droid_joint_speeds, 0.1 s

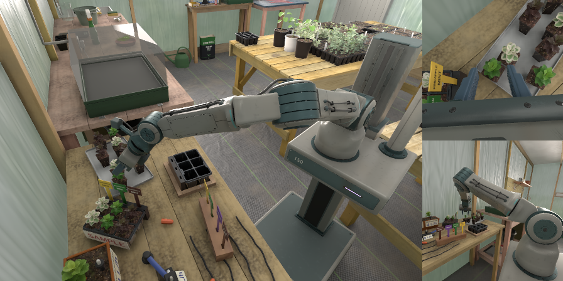R joints -2 65 -56 75 59 29 172, 692 -405 123, 36 -52 -78, -82 -58 1, 45. Torso joints 533. Camera 861 200 682, -53 -57 -63, -74 67 1

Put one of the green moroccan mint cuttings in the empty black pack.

[0.12, 0.17, 0.12, -0.12, 0.08, -0.11, -0.02, 0.59, 0.000]
